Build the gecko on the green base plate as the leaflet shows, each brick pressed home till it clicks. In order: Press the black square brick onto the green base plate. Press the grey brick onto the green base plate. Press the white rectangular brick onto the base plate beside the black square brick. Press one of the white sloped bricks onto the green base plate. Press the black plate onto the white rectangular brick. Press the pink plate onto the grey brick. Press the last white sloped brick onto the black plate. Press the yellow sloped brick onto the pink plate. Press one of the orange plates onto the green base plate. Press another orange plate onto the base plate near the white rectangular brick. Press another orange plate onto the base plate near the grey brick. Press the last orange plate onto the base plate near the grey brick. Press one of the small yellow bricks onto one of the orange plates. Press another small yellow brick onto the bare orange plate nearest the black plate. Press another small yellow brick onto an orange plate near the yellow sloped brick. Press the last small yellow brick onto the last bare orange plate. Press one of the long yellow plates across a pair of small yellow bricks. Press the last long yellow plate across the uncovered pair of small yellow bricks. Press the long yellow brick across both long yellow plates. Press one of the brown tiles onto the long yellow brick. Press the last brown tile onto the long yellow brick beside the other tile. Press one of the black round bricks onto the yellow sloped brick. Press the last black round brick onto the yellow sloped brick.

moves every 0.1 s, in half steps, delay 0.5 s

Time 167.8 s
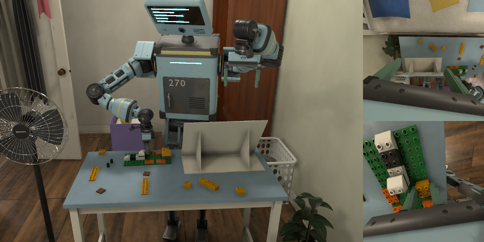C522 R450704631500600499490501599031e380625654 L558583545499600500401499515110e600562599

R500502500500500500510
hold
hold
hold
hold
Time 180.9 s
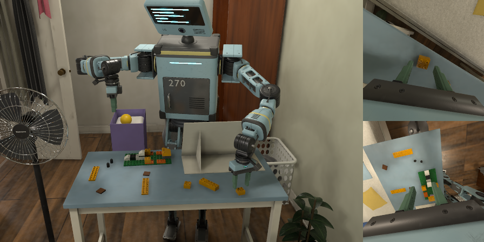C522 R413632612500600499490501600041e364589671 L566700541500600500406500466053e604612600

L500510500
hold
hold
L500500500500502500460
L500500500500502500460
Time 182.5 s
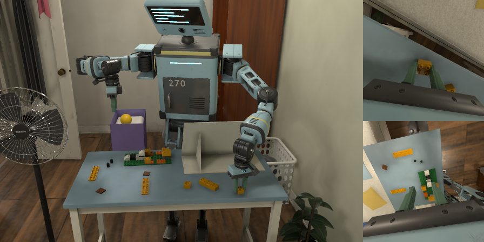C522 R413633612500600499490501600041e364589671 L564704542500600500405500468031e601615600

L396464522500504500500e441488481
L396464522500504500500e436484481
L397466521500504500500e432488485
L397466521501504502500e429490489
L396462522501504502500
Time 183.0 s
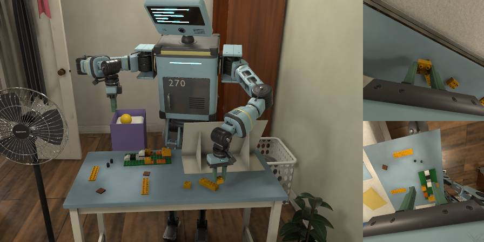C522 R413633612500600499490501600041e364589671 L539693547500600499404500472031e593610595

L398464523500504500500
L396464522500504500500
L397464521500504500500
L397466525500504500500e409484509
L400470535498504501500e412482514
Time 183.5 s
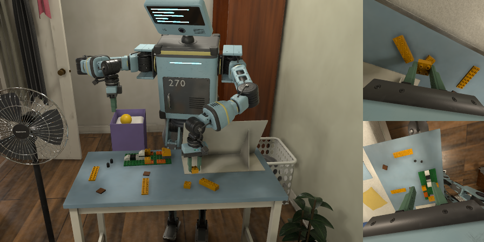C522 R413632612500600499490501600041e364589671 L508683553500600500403500475031e572606591

L407476547498504501500e422488518
L421484567500504500500e444494517
L439498588500504500500
L460510600500504500500
L481516606501504502500
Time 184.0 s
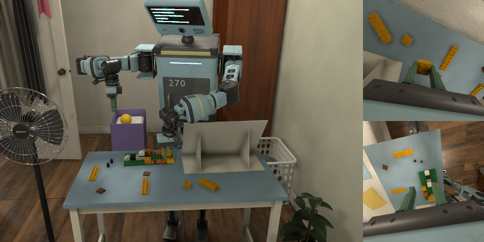C522 R413633612500600499490501600041e364589671 L480674561500600500402500479031e548603593

L491524610501504502500e503512501
L498526609500504500500e499510503
L499526608502504499500e492516506
L499526608502504499500e487520510
L498524609502506499500e480520514
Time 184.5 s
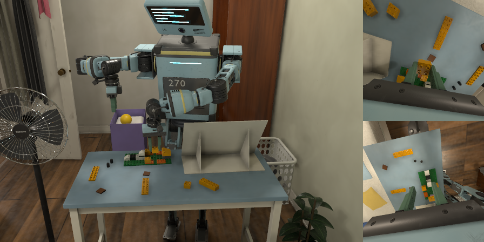C522 R413632612500600499490501600041e364589671 L465674584500600499402500483031e540604595

L499526606e474522516
L499532606500504500500e472528520
L499536598500504500500e470530525
L499550569e476534524
L499560536e488536521
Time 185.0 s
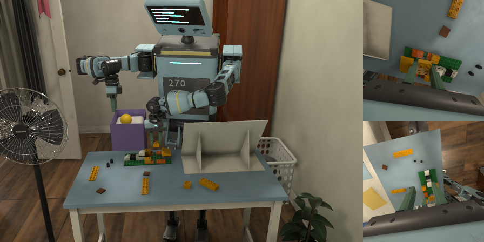C522 R413632612500600499490501600041e364589671 L465680613500600499401500487031e538608597

L500556513e496532515
L499538503
L500520500
L502506499
hold
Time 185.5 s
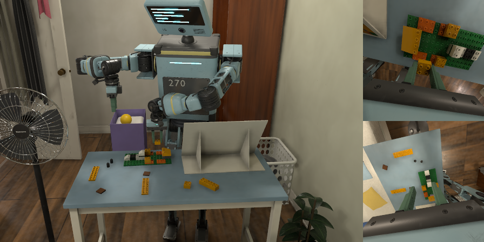C522 R413633612500600499490501600041e364589671 L464693634500600500401500489031e531617603

hold
L506502493
L511504486
L510508489
L503512497
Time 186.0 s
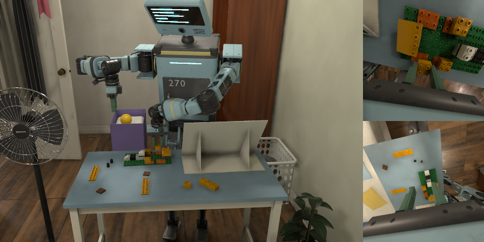C522 R413632612500600499490501600041e364589671 L464698635500600500401500489031e531619605

L500514500
L500514500
L500510500
L500508500
L500506500
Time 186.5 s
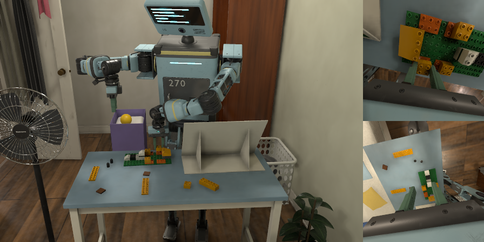C522 R413632612500600499490501600041e364589671 L466700633500600500401500489031e533620604

L500508500
L500510500
L500512500
L500512500
hold
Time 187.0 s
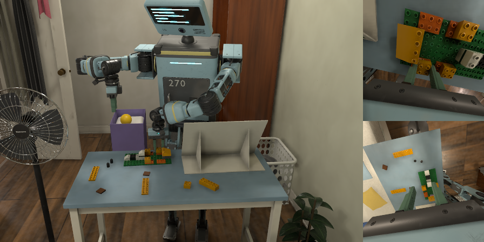C522 R413632612500600499490501600041e364589671 L466702633500600500401500489031e533622605

hold
L500512500
L500516500
hold
L500514500
L500508500
L500502500
hold
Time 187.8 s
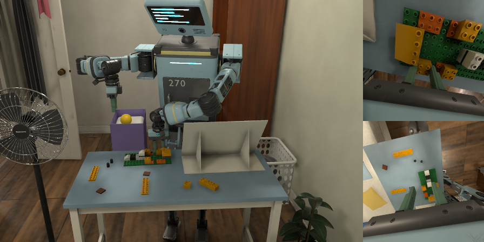C522 R413632612500600499490501600041e364589671 L466703633500600500401500489031e533622605

L500500500
hold
hold
L500500500500500500510
hold
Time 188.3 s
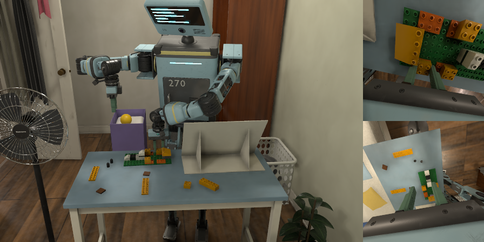C522 R413633612500600499490501600041e364589671 L466703633500600500401500489031e533622605

hold
hold
hold
hold
L500478500e498482492
L503452501
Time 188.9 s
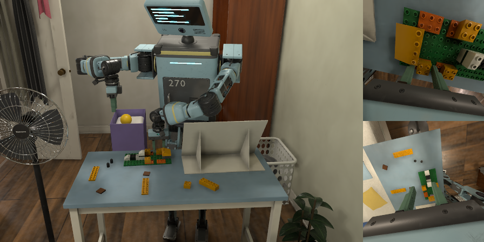C522 R413632612500600499490501600041e364589671 L466703633500600500401500489041e533622605

L512434503
L527432505
L549446510
L568466515e546476472
L567486515
L553502511
L529516506
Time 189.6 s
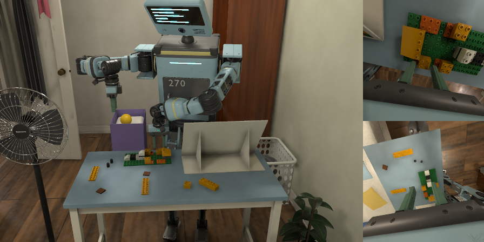C522 R413632612500600499490501600041e364589671 L468693633500600499401500489041e535616601

L510520502
L501514502
hold
hold
hold
